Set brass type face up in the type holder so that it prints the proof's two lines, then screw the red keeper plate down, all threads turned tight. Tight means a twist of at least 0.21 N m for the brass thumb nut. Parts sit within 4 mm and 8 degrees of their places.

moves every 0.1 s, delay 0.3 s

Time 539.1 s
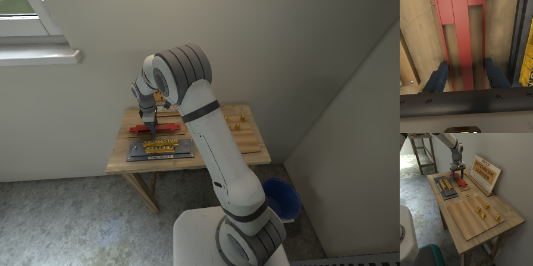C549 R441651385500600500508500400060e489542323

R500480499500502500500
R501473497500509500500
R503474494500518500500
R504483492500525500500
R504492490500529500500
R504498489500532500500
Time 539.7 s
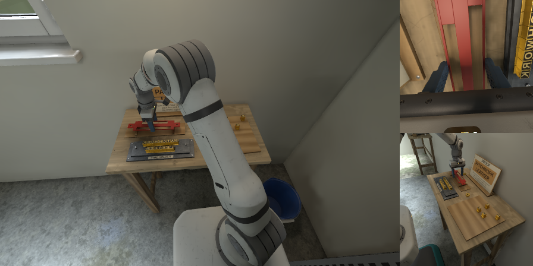C549 R441643384500600500496500400060e491538320

R504498489500534500500
R505498488500535500500
R505499488500536501500
R505499488500536501500
R505499488499536500500
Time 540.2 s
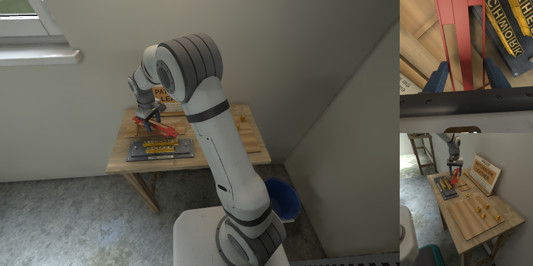C549 R444641378500600500439500421060e493534316

R505499488499536500500
R505499488500536500500
R505498488500536500500
R505498488500536500500
R505499488500536500500
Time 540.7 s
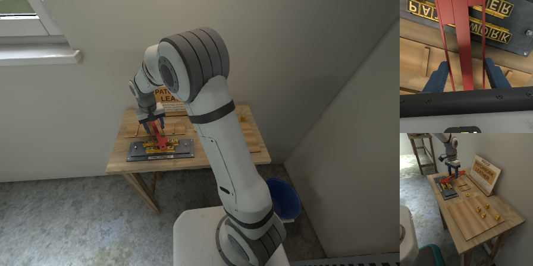C549 R446641373500600500406500466060e495531312

R505499488500536500500
R505499488500536501500
R505498488500536501500
R505498488500536500500
R505499488500536500500
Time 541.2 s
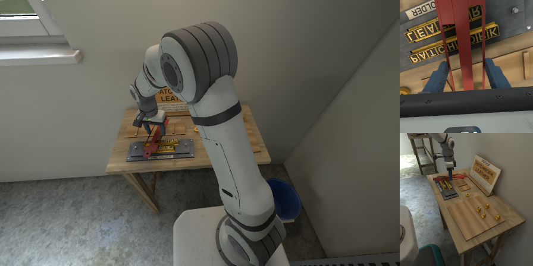C549 R449641367500600500404500528060e497529309

R505499488500536500500
R505498488500535501500
R504499488499535500500
R504499489499534500500
R505500490500531500500
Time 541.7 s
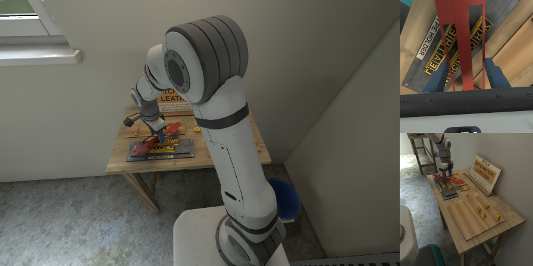C549 R451641360500600500444500583060e500526305

R504501491500527500500
R503506493500521500500
R502509496500515500500
R501507498500508500500
hold
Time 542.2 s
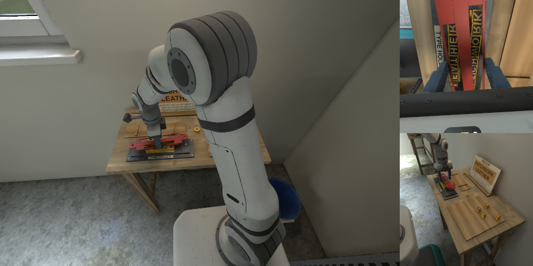C549 R453642356500600500485500599060e501525303

R500500499
hold
hold
hold
R500499500
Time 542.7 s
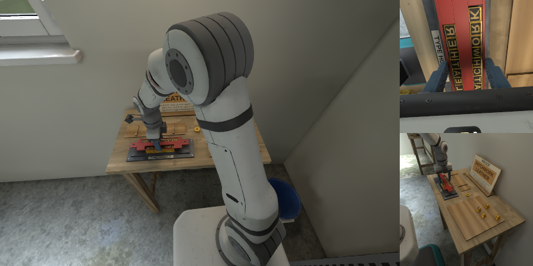C549 R453645356500600500492500600060e500525303

R500500500
R500502500
R501504500
R501504500
R501504500
R501504500
R501504500
R500504501
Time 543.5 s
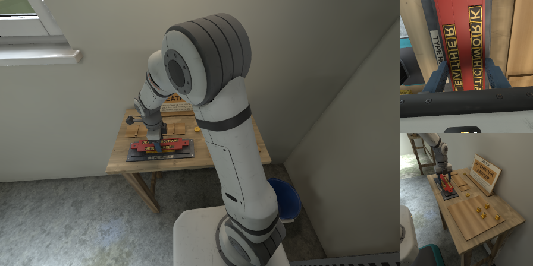C549 R453647356500600500492500600060e499526304

R500504501
R500502500
R500500498
R501499498
R502499500
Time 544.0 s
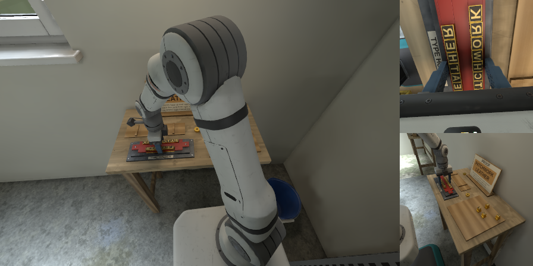C549 R454649356500600500492500600060e498527305

R500499500
R498500500
R499501500
R500502500
hold
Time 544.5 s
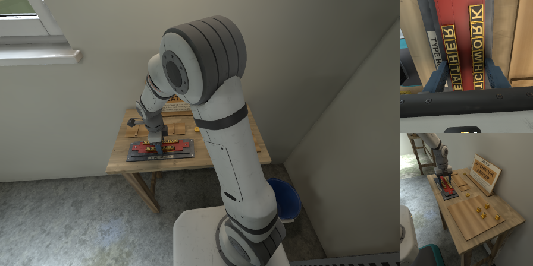C549 R453649356500600500492500600060e498527305

hold
R501501500500500500510
R501501500501500500509
hold
hold
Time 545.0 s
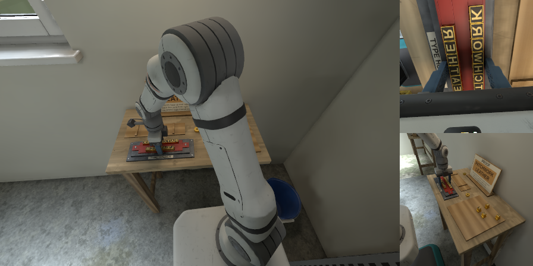C549 R453650356500600499492501600062e498527306

R500500499
R500494500
R500486500
R500481500
R500482500
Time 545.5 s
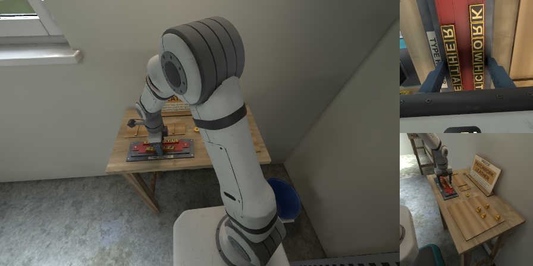C549 R454649356500600500492500600069e498527305

R500488500
R500495500
hold
hold
R503494502500494500469
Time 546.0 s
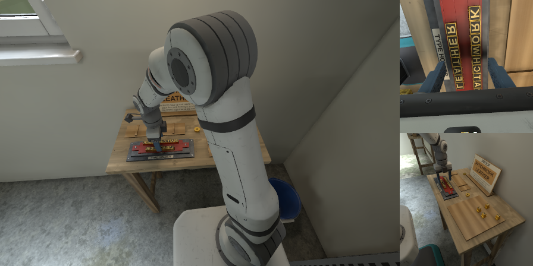C549 R454643356500600500492500600069e501524302

R508488505500487500500
R514489509500477500500
R518495512500468500500
R521500515500460500500
R524501517500456500500
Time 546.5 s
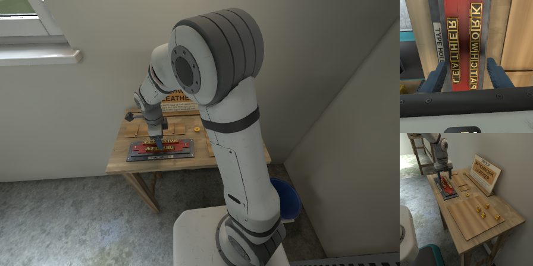C549 R456640358500600500476500597057e503523302

R526502517500454499500
R526502517500453499500
R525502517500453499500
R525501518500453500500
R526502518500453499500
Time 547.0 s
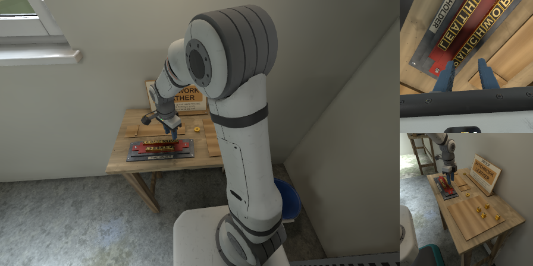C549 R469640366500600500412500548038e508523305

R526502517500453499500
R526502517501453499500
R525501517501453500500
R525501517500453500500
R525502517500454499500
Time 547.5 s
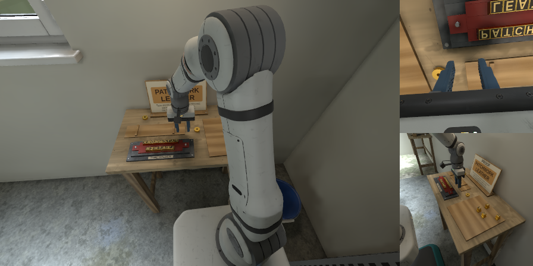C549 R482641375500600500405500470038e512524309

R523504516500458499500
R520506513500464499500
R514512509500474500500
R508517506501483500500
R504513502
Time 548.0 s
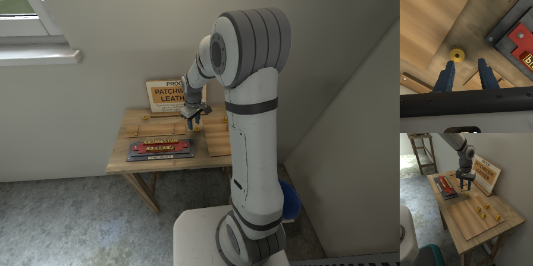C549 R492643382500600499443500418038e516526314

R501506501
R500500500500500500500
hold
hold
R499505500
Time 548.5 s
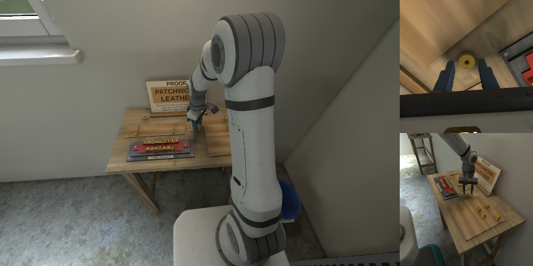C549 R494648384500600500456500410038e516528317

R498511500
R498516500
R499515500
R500509500
R500503500
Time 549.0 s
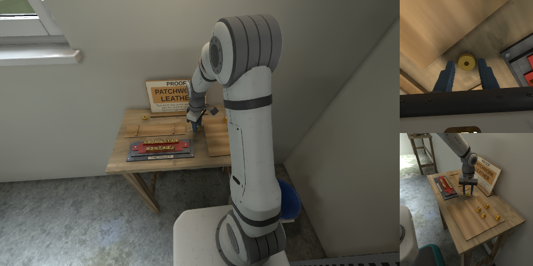C549 R494651384500600500456500410038e515529319

hold
hold
R500500500500500500462
hold
hold
hold
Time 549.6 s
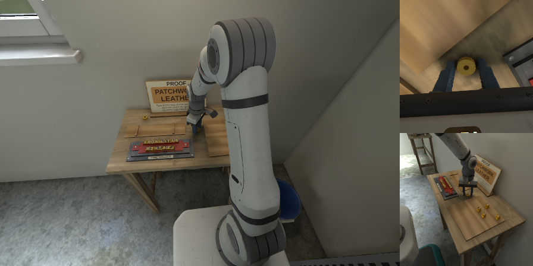C549 R494654384500600500456500410036e514530321

hold
hold
R500494500
R500483500
R498471496500499500500
R495463489
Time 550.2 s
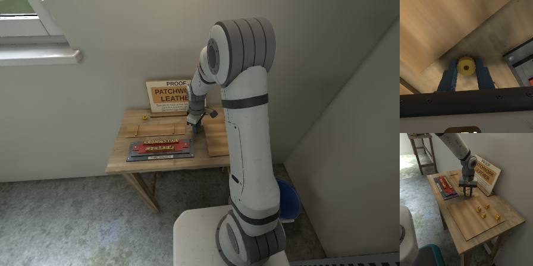C549 R494653384500600500456500410029e514530320

R489467476500497500500
R481481460500495500500
R475495449500494500500
R474502447500494500500
R480507458499495500500
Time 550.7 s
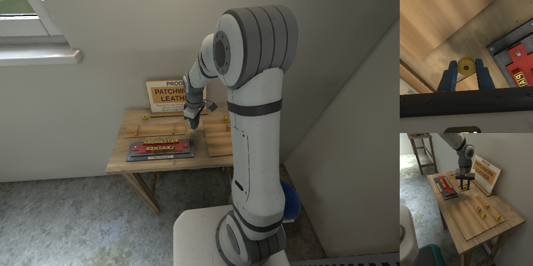C549 R490639375500600500460500408029e516523307

R489515475499496500500
R495517490
R499511497
hold
hold
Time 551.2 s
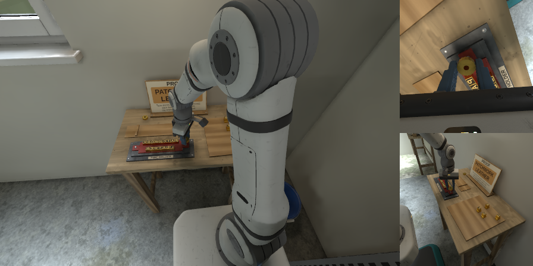C549 R482644358500600500467500406029e514520300

hold
R500501500
R500502500
R500504500
R500504500
R500503500
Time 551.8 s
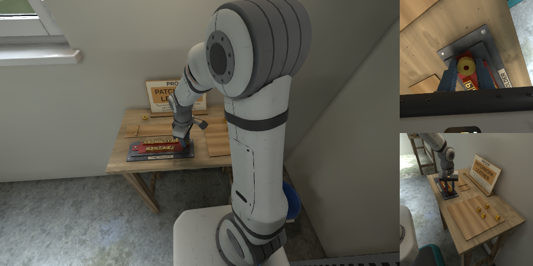C549 R482645358500600500467500406029e513521301

R500503500500504500500
R500502500500522500500
R500502500500543501500
R500501500500556501500
R500501500500559500500
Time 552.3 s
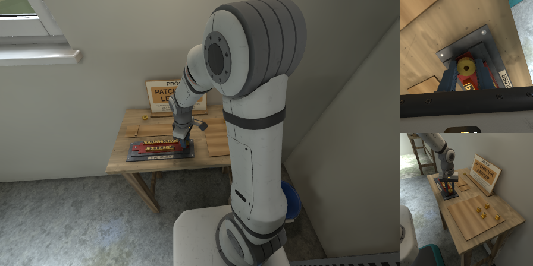C549 R481647358500600500463500407029e513521302

R500501500500559500500
R500501500500558500500
R500501500500558501500
R500501500500559501500
R500501500500559501500
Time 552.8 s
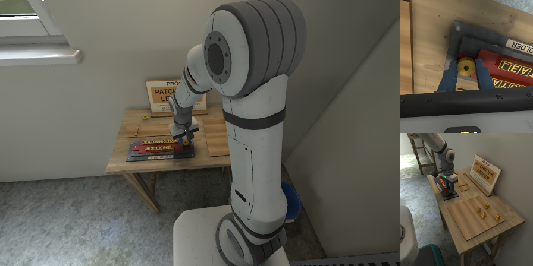C549 R481647358500600500403500475028e513521301

R500501500500559500500
R500501500500558501500
R500501500500558501500
R500501500500558501500
R500501500500559500500
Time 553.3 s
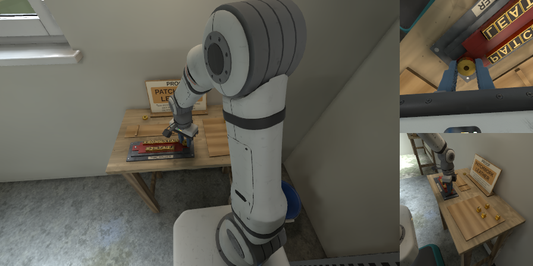C549 R481647358500600500434500575028e513521301

R500500500500559500500
R500499500500558501500
R500498500500558501500
R500496500500554501500
R500496500500536500500
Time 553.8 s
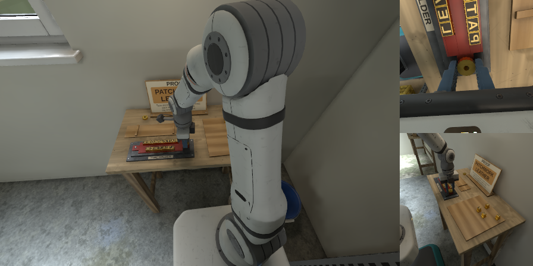C549 R481647358500600500527500596028e513521301

R500496500500515500500
R500496500500503500500
hold
hold
R500497500500500500510
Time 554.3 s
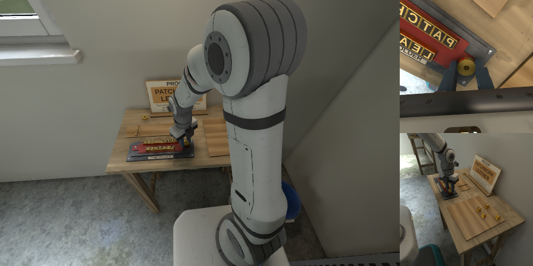C549 R482647358500600500572500570027e513521301

R500497500500500500508
hold
hold
R500501499500488500500
R500501499500466500500
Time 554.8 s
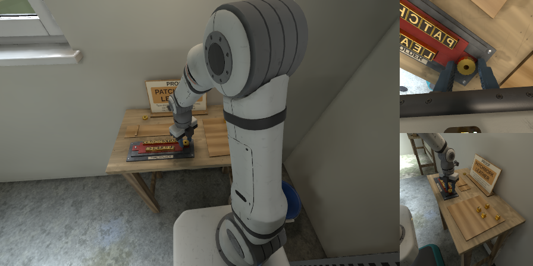C549 R481646358500600500572500570037e513521301

R500501500500448500500
R500501500500441499500
R500501500500440499500
R500501499500440500500
R501501500500440500500
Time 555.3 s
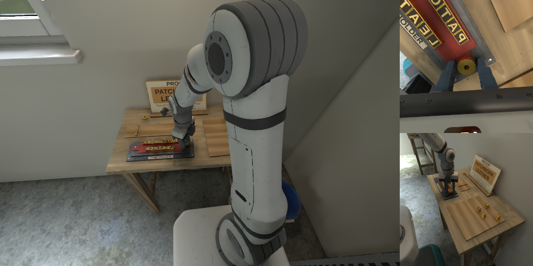C549 R481646358500600500520500598035e513521301

R501501500500440500500
R500501500500439499500
R500500500500440500500
R500500500500440500500
R500500500500440500500
